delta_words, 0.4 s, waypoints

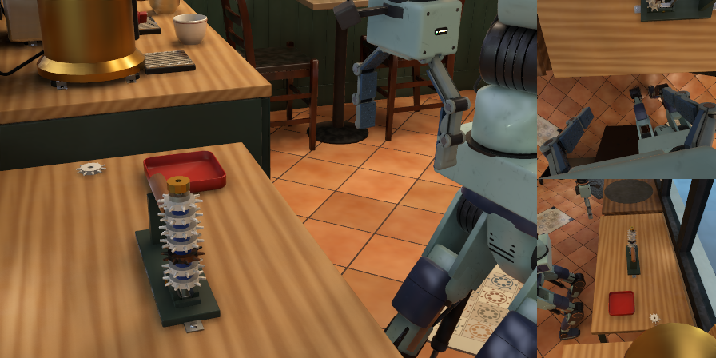R 163 342 832, 0 100 0, -50 0 86, 138. Base. Camera 592, 0 42 91, 100 0 0

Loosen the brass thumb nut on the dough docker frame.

R left 1 tipaway 0 B562450500
